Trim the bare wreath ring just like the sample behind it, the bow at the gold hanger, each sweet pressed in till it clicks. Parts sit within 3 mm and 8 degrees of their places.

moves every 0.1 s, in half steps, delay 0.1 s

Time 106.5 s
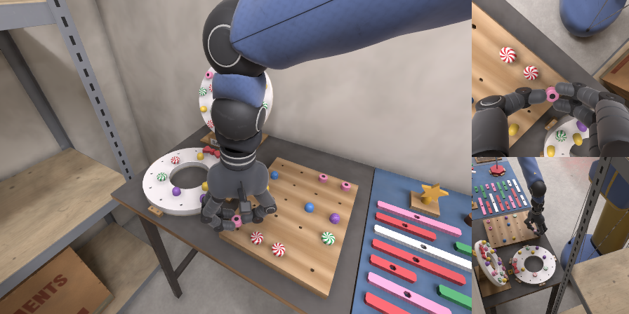C539 R500605322500600500400500492011t500483658i515517660m485515660e585472276

R442472525498510502500t500509495i500491495
R426482532498512502500t500508496m500493496e451502542
R417490537500512502500e438506549
R411496537500510502500e436510549
R409498537500510502500
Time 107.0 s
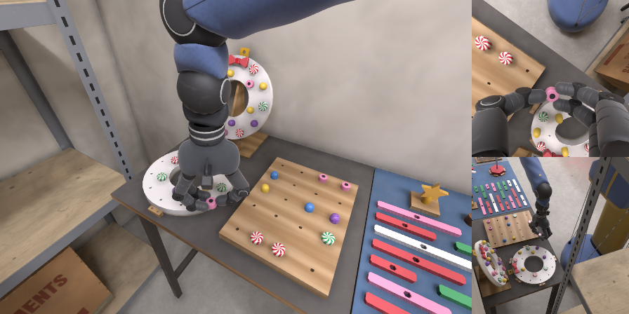C539 R484598330498600500400498501011t500482658i515517660m485515660e574470285

R409496537502510502500i500492496
R411496537502512502500
R416498535500512504500e439516535
R424502532500510504500e442514531
R440504527502510502500
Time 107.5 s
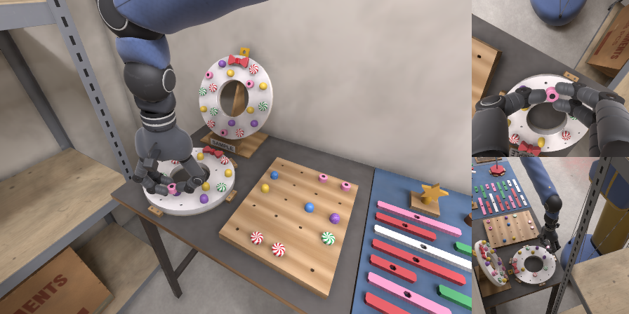C539 R460598340496600500401496512011t500483658i515517660m485515660e555474297

R455504518502508502500
R473504508502506502500
hold
R496500500t500507497i500492495m500494497
hold
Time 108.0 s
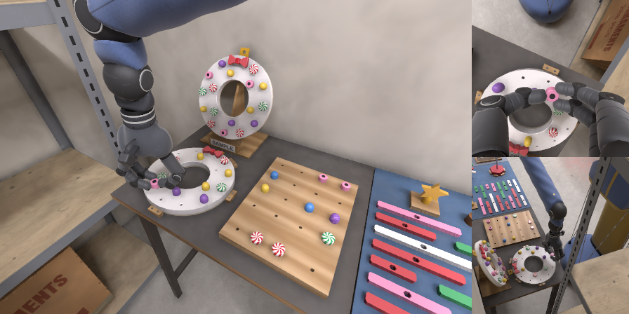C539 R450600345495600501402495518011t500483658i515517660m485515660e547477301

hold
hold
R500512494
R501526490
R501530492
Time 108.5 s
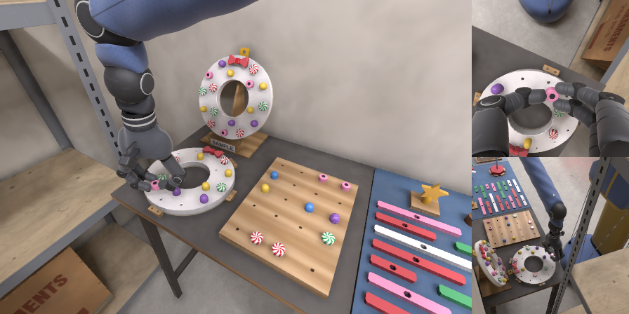C539 R451602344494600501402494518011t500482658i515517660m485515660e547477301

R502526496
R500526496
R498524498
R498514498
hold
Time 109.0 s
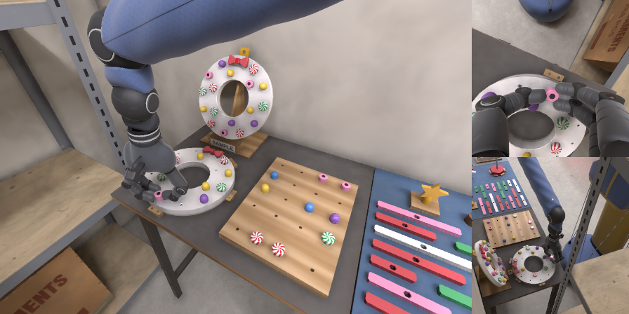C539 R451609343494600501402494518011t500482658i515517660m485515660e547483301

hold
hold
R498506500t500512494i500487493m500490495
R496514500t500515492i500485491m500487493
R496522498t500516492i500484491m500486493e494514502
R498524498e494512502
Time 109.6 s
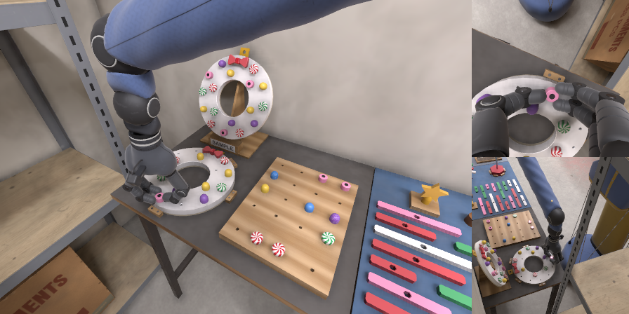C539 R451611343494600501402494518011t500482658i515517660m485515659e547485301

R498526498t500517490i500485493m500486493e494516502
Re498518500
hold
hold
R498512498t500509496i500492497m500493497
R498502498t500500501i500499500m500499500
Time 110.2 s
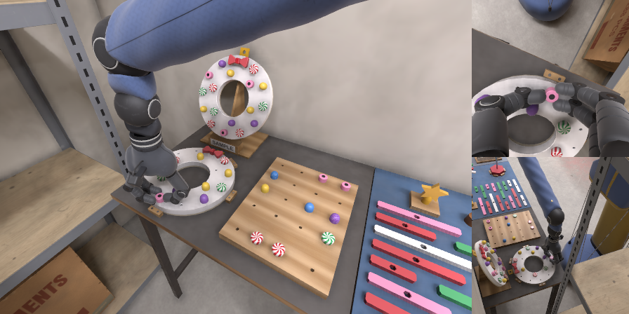C539 R451612343494600501402494518012t500482657i515516659m485515659e547485301

R498500498t500498500i500501500m500501500
R498498498t500497500i500503500m500503500
R498496498t500496500i500504500m500504500
R496490498t500496500i500504500m500504500
R496482498t500498500m500505500
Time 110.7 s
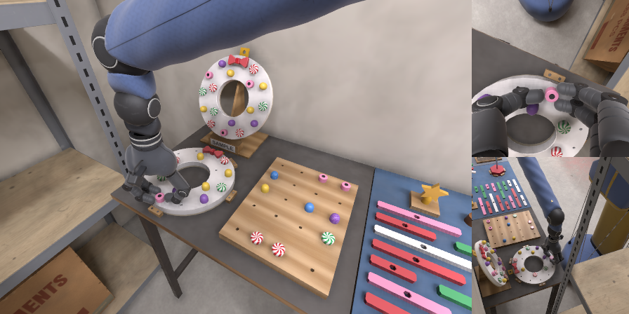C539 R451611343494600501402494518019t500478657i515520659m485518659e547484301

R498474498t500499501i500502501m500504501
R498468498t500499501
R500466498t500498501i500503501m500503501
R511468493500496498500
R527474486500492498500
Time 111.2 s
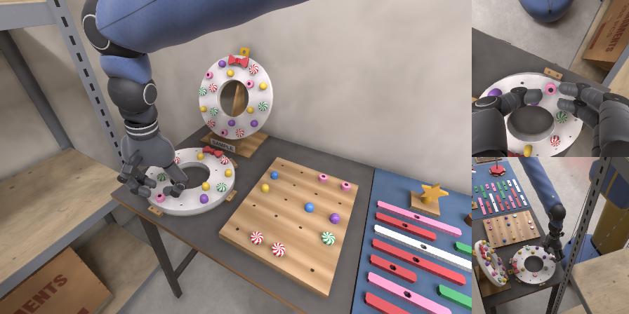C539 R451604343494600501402494518025t500475658i515523660m485523660e548480301

R544480478500490498500t500499500
R560486469498488498500e554478472
R575490464498488498500e561480465
R581494459500488498500e569486458
R585496459500488498500e573486454
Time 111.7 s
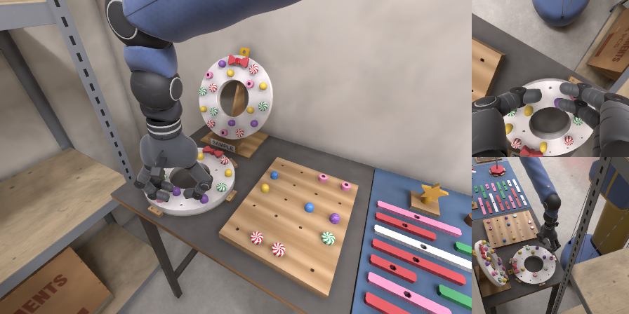C539 R467600335496600501400496508028t500474658i515524660m485524660e560474294

R587500457498486498500
R585498459498486496500
R585500459500488496500
R585498459500488496500e566488445
R585498459500488498500e564486441
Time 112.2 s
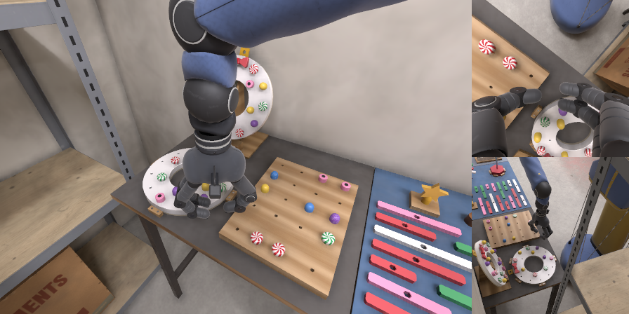C539 R491600324497600501400497496028t500474658i515524660m485524660e579471281

R575500464500488498500e556490445
R566502467498488496500
R548504476498488496500
R531506486500492498500
R513504493500496498500
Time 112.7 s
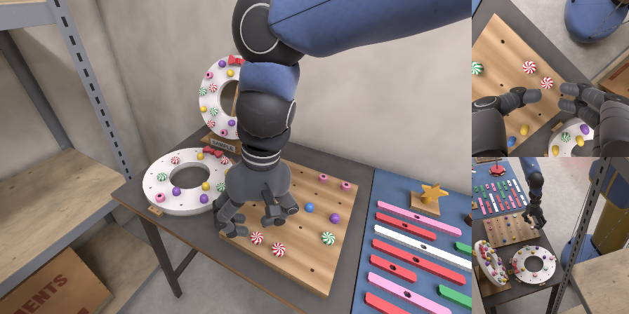C539 R509601316499600500401499484028t500474658i515524660m485524660e593468267

R504498496
hold
hold
R498514500
R500532502
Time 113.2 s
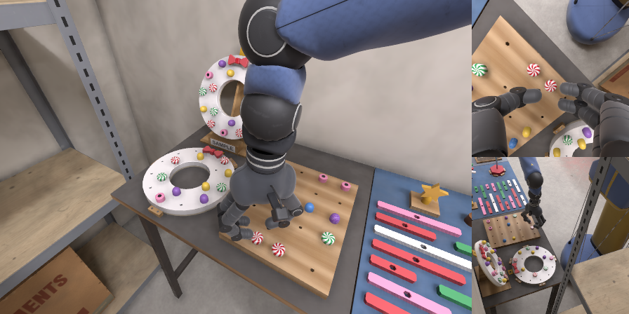C539 R510602315500600500401500483028t500474658i515524660m485524660e594468266

R500538500
R498532500
R496522500e500516502
R496514498e502508500
R498506498
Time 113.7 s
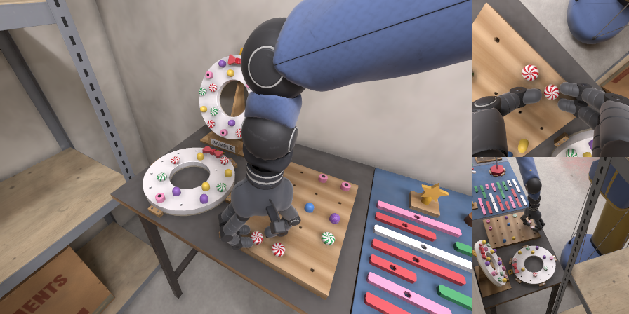C539 R511610316500600500401500483028t500474658i515524660m485524660e593474267

hold
hold
Rt500505500i500496500m500496500
Ri500495500m500495500
Rt500505500i500495500m500495500
Rt500503500i500495500m500495500
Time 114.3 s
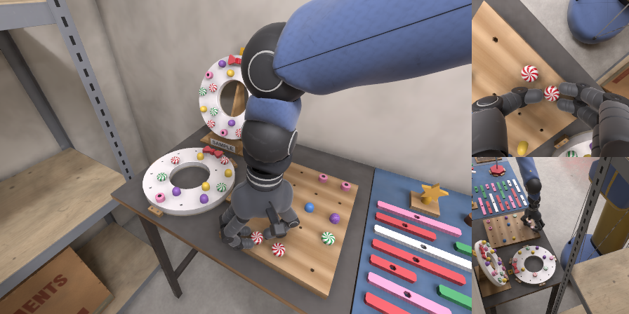C539 R511611316500600500401500483021t500478658i515521660m485521660e593475268

Ri500495500m500495500
Rt500501499i500497499m500498499
Rt500508495i500493496m500494496
Rt500510494i500492495m500493496
R498496498t500508495m500494496
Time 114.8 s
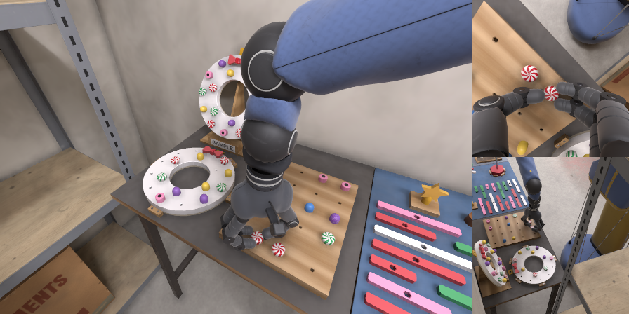C539 R511611316500600500401500483016t500480658i515518661m485517660e593475268

R498490498t500510495i500490495m500492496
R498480498t500509496
R498468498m500492497
R494460500t500508496
R485458507i500491496m500493497
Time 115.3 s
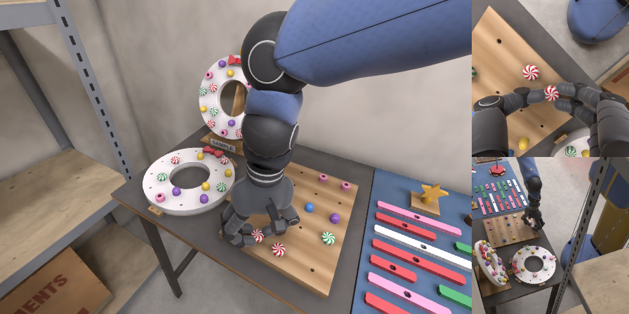C539 R511608315500600500401500483015t500480658i515519661m485517660e594473267

R469460516
R448468526e465482535
R431476536t500507497e452488548
R417486545500500500500m500494497e440498557
R409492547e434504559
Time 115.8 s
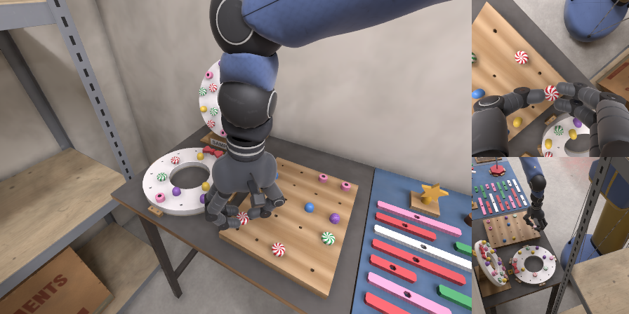C539 R501599321500600500401500483015t500480658i515519661m485517660e586467274

R410496549i500492496e428510560
R408496549e424512558
R406496550500500502500e422510554
R405498548
R408498549
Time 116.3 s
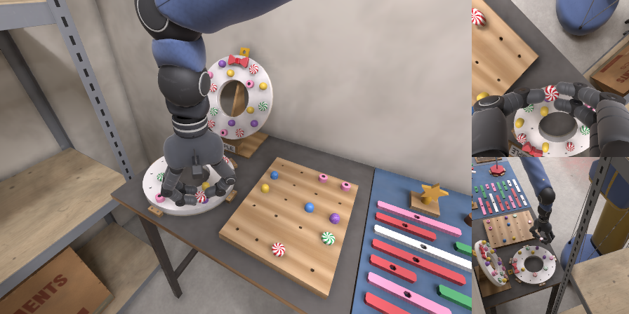C539 R477598335499600499401499483015t500480658i515518661m485517660e565468290

R408498549
R408498549e413510543
R407498547e413508539
R415500543502500502500t500506497e420514532
R429502538t500507497i500491495e432518525
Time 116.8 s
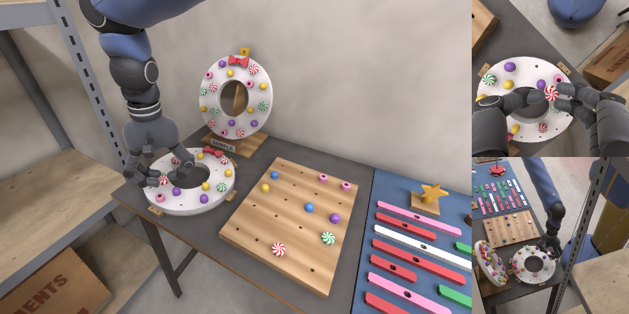C539 R452598348499600499401499483015t500480658i515518661m485517660e542471303

R448504528e449514518
R463506517
R481502508t500508497m500493497
Rt500506497i500492495m500495497
hold
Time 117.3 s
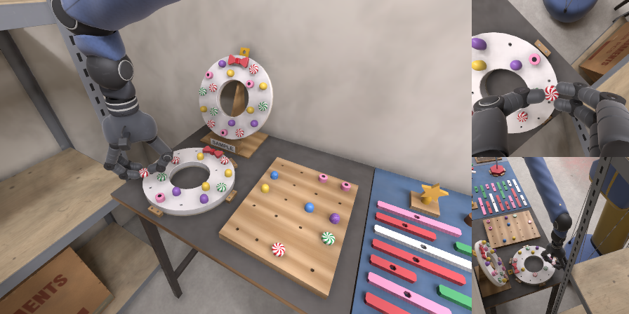C539 R440600355498600499401498483015t500480658i515518661m485517660e529474307

hold
hold
R502514496
R505528492
R505530492
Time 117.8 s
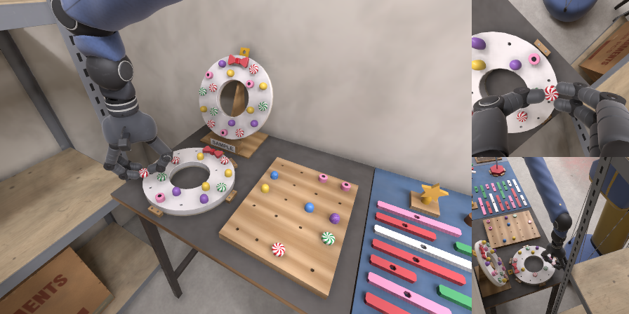C539 R440601355498600500401498483015t500480658i515518661m485517660e530474307

R502526494
R500526496
R498524498
R498514498
R498504498
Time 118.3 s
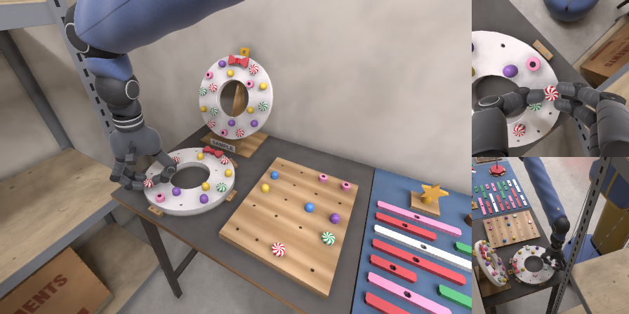C539 R441609354498600500401498483015t500480658i515518661m485517660e530480307

hold
hold
R498506498
R498514498
R498522500
R500524500t500508497i500491495m500494498
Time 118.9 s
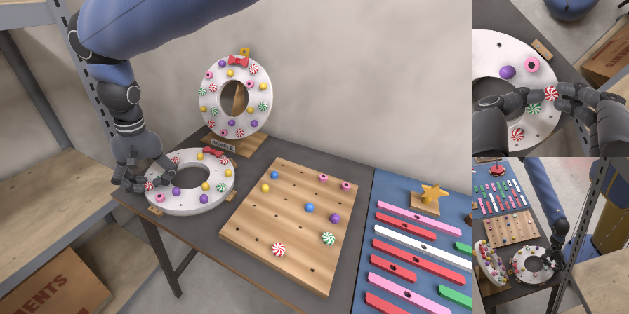C539 R441611354498600500401498483016t500479658i515518660m485517660e530481307

R500524500t500512495i500489496m500491496
Rt500515493i500486495m500488495
Rt500517492i500485494m500487494
hold
R498520498t500513495i500488496m500490496
R498512498t500504498i500496499m500496499e496504502
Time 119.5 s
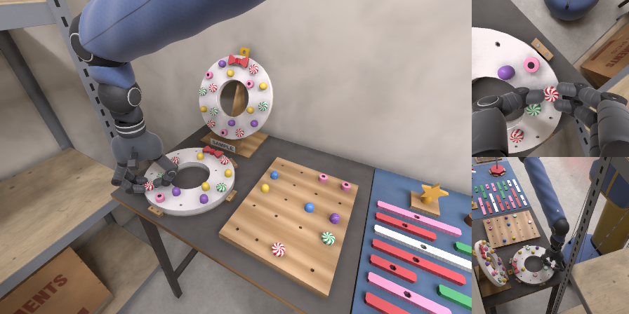C539 R441611354498600500401498483016t500479657i515519659m485517659e530482307

R498502498t500499500i500501500m500501500e500496502
Rt500498500i500502500m500502500
R498500498t500496500i500504500m500504500
R498494498m500504500
R498488498t500497500
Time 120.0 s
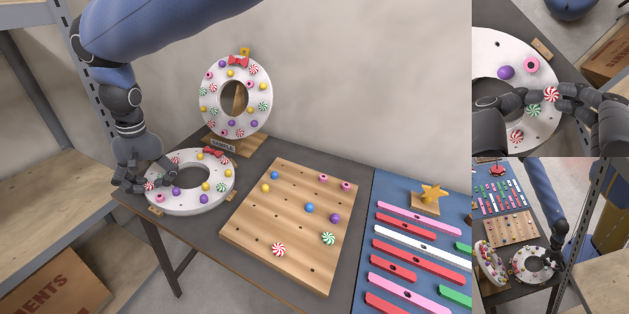C539 R441612354498600500401498483020t500477656i515521659m485518659e530482307

R498482498t500499501i500502501m500504501
R498476498t500499502
R500468498m500503501
R502464498i500501501
R511466491
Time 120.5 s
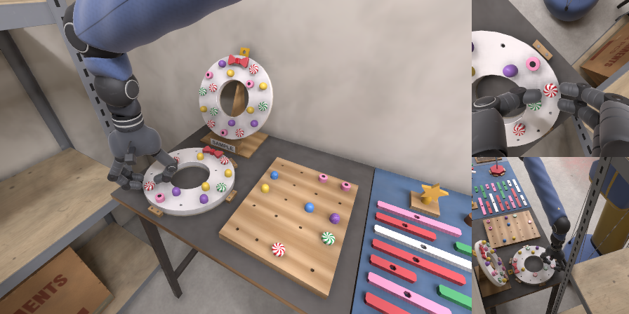C539 R441607354498600500401498483027t500474658i515523660m485523659e531478307

R527474482
R548480472e549482482
R563486463
R577490456
R584496451
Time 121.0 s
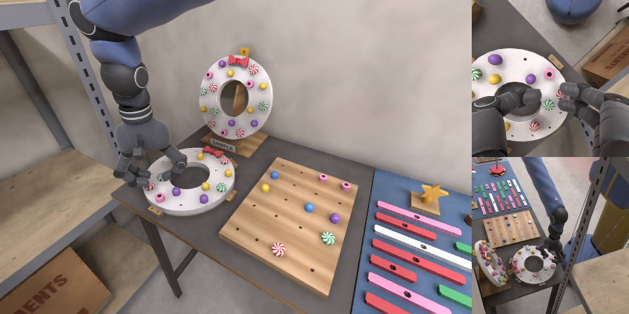C539 R451600348498600500401498483028t500474658i515524660m485524660e542473303

R588498449e581492459
R588498447498500498500e583488455
R586498449e579492454
R588498449e582494447
R588498449500500498500e578494446
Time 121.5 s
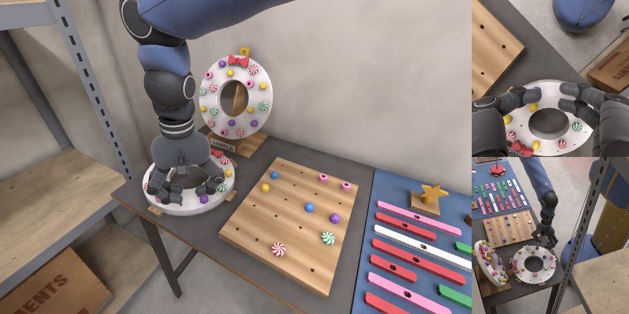C539 R474600335498600500401498483028t500474658i515524660m485524660e564470291

R588498449e578496442
R586498449e575492438
R586500449
R588498449498500498500
R586496451
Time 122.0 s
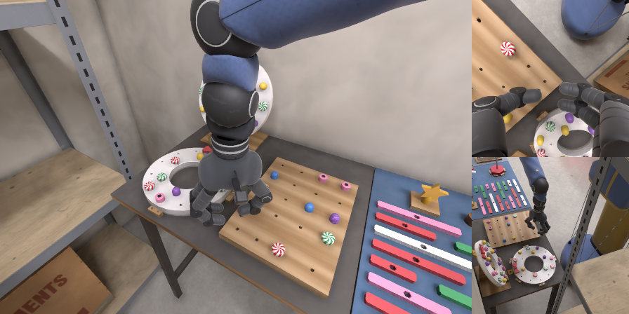C539 R499600321499600501401499483028t500474658i515524660m485524660e586468274

R577500456e559496435
R567504461500500498500
R550504470
R532506479
R515504491
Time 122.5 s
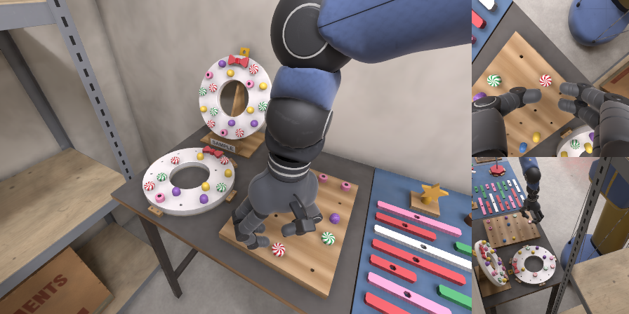C539 R519601310499600501401499483028t500474658i515524660m485524660e601467258

hold
R498498498
hold
R498500498
R498514500
